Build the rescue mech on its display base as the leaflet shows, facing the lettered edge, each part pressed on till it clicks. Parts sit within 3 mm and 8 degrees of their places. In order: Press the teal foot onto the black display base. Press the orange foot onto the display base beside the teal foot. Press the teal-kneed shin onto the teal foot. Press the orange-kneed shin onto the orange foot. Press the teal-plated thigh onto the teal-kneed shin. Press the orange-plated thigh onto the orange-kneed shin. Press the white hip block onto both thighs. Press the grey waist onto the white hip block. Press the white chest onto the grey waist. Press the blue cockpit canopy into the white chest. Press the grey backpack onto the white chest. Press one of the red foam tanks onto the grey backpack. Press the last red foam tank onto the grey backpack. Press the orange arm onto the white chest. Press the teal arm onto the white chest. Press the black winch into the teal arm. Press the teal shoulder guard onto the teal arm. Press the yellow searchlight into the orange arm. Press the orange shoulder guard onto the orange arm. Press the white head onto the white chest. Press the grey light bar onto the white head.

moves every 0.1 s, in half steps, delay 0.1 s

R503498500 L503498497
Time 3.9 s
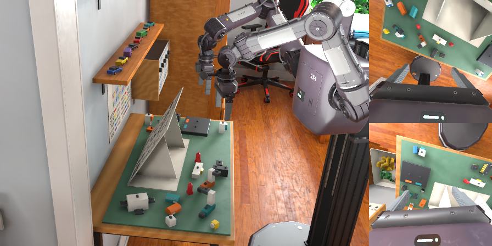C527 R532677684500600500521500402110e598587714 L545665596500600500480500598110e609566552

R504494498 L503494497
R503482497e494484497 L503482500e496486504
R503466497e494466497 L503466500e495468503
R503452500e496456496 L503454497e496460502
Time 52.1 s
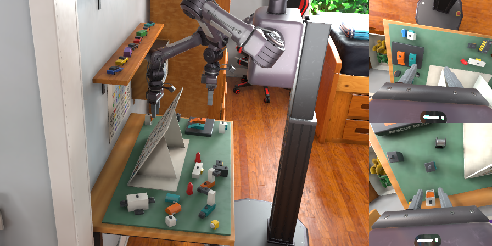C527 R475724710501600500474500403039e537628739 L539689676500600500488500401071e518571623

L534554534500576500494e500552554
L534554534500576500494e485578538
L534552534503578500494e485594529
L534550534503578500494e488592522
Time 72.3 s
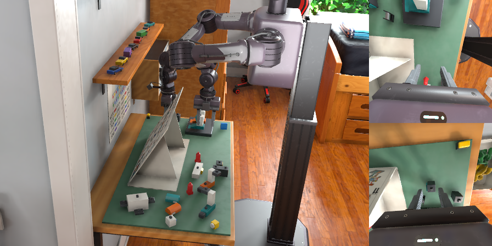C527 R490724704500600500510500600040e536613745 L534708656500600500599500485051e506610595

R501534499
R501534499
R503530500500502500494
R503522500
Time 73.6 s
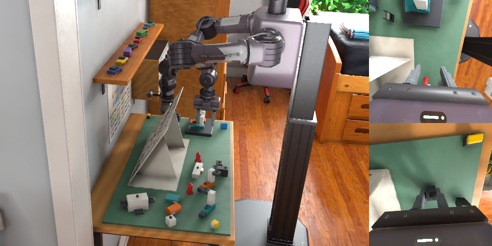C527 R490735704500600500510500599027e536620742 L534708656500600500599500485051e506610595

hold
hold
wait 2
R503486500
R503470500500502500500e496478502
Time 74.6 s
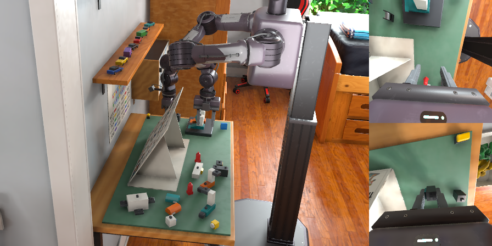C527 R491728704500600500517500599027e537614746 L534708656500600500599500485051e506610595

R571460502500572500500
R569462495500576500500
R566464487501576499500e521500527
R564462480500576497500e517498520
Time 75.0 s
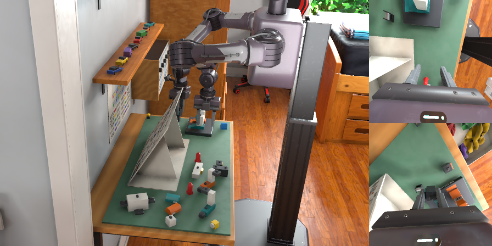C527 R506717705499600500567501574027e545613758 L534708656500600500599500485051e506610595

R565458478499576499500e517500518
R570458479500572500500e511488512
R567466482501568499500e502476504
R559476486501564499500e497472500
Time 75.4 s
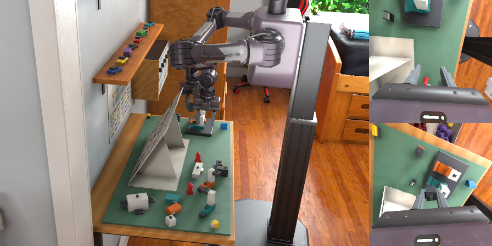C527 R521708701499600500596501527027e549612763 L534708656500600500599500485051e506610595

R542494489500552500500e499484501
R522510493499538499500e498502496
R511518497499522499500
R506520500500508500500
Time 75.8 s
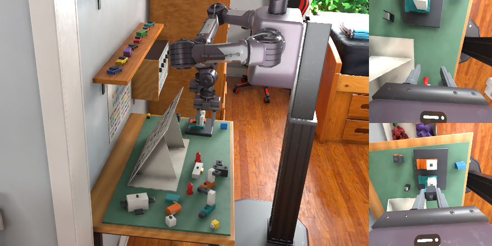C527 R530706698500600500599500487027e549609763 L534708656500600500599500485051e506610595

hold
R501502499
hold
hold
R500504500
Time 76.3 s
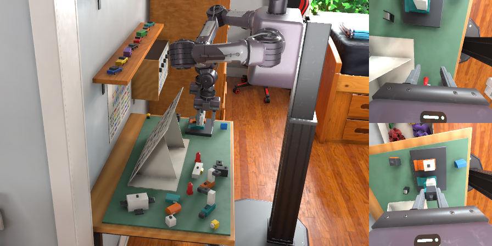C527 R530709699500600500599500484027e548610763 L534708656500600500599500485051e506610595

R500510500
R501516499
R501516499
R501518499
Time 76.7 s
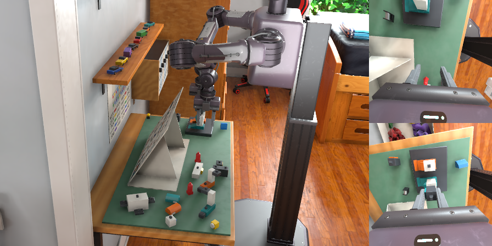C527 R530711699500600500599500484027e548612763 L534708656500600500599500485051e506610595

R501520499
R503518500
R503520500
hold
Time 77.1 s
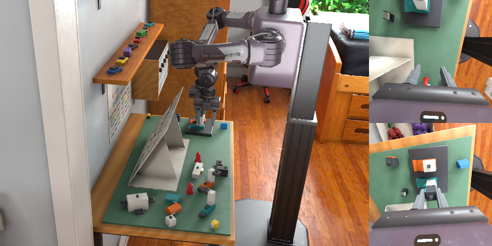C527 R530714699500600500599500484027e548613762 L534708656500600500599500485051e506610595

hold
R503510500
R503502500
R503500500
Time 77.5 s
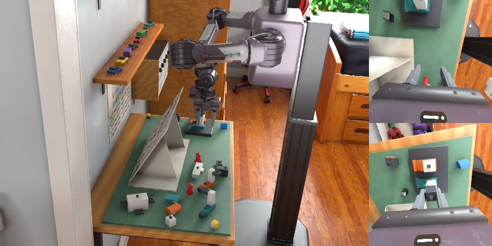C527 R530714699500600500599500484027e548613762 L534708656500600500599500485051e506610595

hold
hold
R503498500500500500513
hold
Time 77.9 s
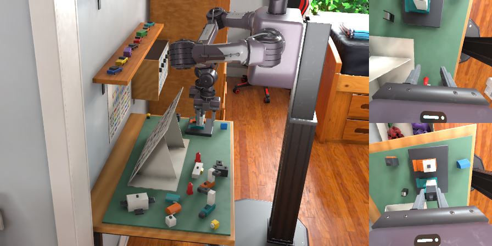C527 R530714699500600500599500484027e548613763 L534708656500600500599500485051e506610595

R501496499
hold
hold
hold
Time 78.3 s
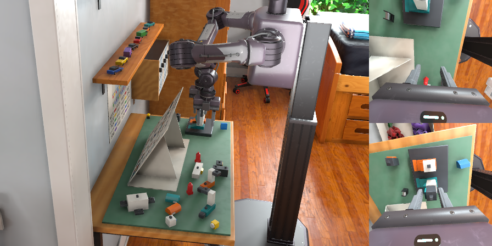C527 R530714699500600500599500484040e548613763 L534708656500600500599500485051e506610595

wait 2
R503488500
R503472500
R500456500
R495446506
